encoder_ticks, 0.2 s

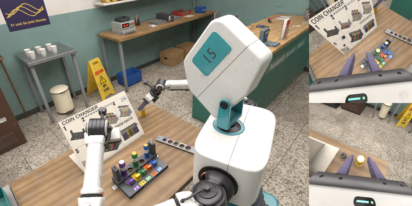R joints 84 49 -89 63 -103 47 18, 724 -406 78, 63 1 -78, 2 -100 0, 56. L joints 80 45 -53 106 -95 86 8, 528 129 246, 39 -43 -82, -75 -66 -1, 45. Torso joints 310. Base. Camera -29 600 878, 46 -71 -53, -86 -51 -6
2999,2604,1030,2762,878,2577,2250,56,2953,2562,1448,3258,963,3025,2142,45,310,0,0,2048

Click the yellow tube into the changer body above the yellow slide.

2999,2604,1030,2762,878,2578,2250,16,2953,2562,1448,3258,963,3025,2142,45,310,0,0,2048
